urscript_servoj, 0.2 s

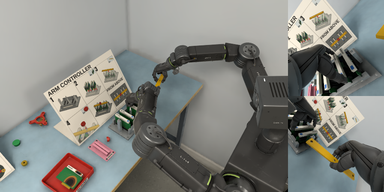R joints 121 48 -116 92 -87 53 -152, 608 -219 1002, 0 0 -100, 96 29 0, 15, tips 13 24 104, 20 52 105, 5 52 105, -9 36 47, -17 33 44. L joints 107 6 -111 72 75 -62 74, 637 -38 937, 2 0 -100, -100 0 -2, 56, tips 13 6 104, 12 -88 104, 6 -37 53, -9 -36 47, -18 -32 46. Torso joints 622. Base. Camera 119 593 1818, 42 -58 -70, -81 -59 1
servoj([2.1049, 0.8354, -2.0247, 1.6088, -1.5196, 0.9276, -2.6472]) # right
rq_move(206) # right
set_thumb([0.013, 0.024, 0.104]) # right
set_index([0.020, 0.052, 0.105]) # right
set_middle([0.005, 0.052, 0.105]) # right
set_ring([-0.009, 0.036, 0.047]) # right
set_little([-0.017, 0.033, 0.044]) # right
servoj([1.8658, 0.1008, -1.9300, 1.2514, 1.3083, -1.0897, 1.2831]) # left
rq_move(77) # left
set_thumb([0.013, 0.006, 0.104]) # left
set_index([0.012, -0.088, 0.104]) # left
set_middle([0.006, -0.037, 0.053]) # left
set_ring([-0.009, -0.036, 0.047]) # left
set_little([-0.018, -0.032, 0.046]) # left
set_torso([0.622])
set_base([0.000, 0.000, 0.0000])

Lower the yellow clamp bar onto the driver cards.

servoj([2.1074, 0.8381, -2.0252, 1.6140, -1.5216, 0.9284, -2.6443]) # right
rq_move(253) # right
set_thumb([0.015, 0.037, 0.100]) # right
set_index([0.019, 0.045, 0.103]) # right
set_middle([0.005, 0.047, 0.102]) # right
set_little([-0.017, 0.034, 0.044]) # right
servoj([1.8711, 0.1032, -1.9279, 1.2579, 1.3060, -1.0923, 1.2866]) # left
rq_move(124) # left
set_thumb([0.013, -0.006, 0.105]) # left
set_index([0.012, -0.077, 0.107]) # left
set_middle([0.006, -0.038, 0.053]) # left
set_base([0.000, 0.000, 0.0003])
